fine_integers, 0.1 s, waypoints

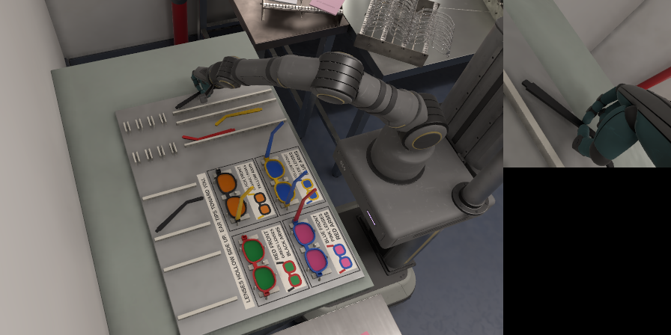R 443 -398 20, 1 -5 -100, 26 -96 5, 0, tips 15 31 90, 16 47 92, 6 37 54. Base. Camera 715 460 1088, -25 -46 -85, -93 35 9
44324,-39793,1972,30610,4075,76,0,1486,3077,8989,1628,4680,9153,559,3706,5389,0,0,0

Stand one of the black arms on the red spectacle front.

44310,-39788,3844,30592,4073,78,17,1573,3676,8678,1696,4115,8840,557,3705,5347,20,-17,0
